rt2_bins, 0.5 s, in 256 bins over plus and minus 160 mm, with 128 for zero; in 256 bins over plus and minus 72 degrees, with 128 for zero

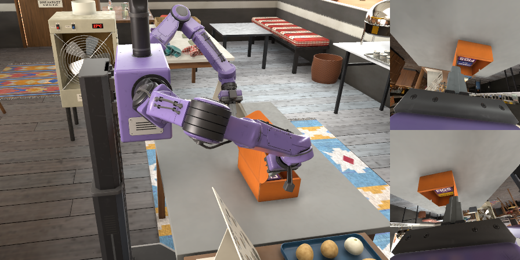R 429 -274 195, -2 64 -77, -100 -4 0, 0. L 412 146 195, 2 -64 -77, 100 4 0, 0. Base. Camera 6 -1208 842, 15 88 -45, 99 -17 1

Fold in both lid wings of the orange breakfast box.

0 150 140 128 128 128 128 255 151 119 128 128 128 128 255 128 128 128
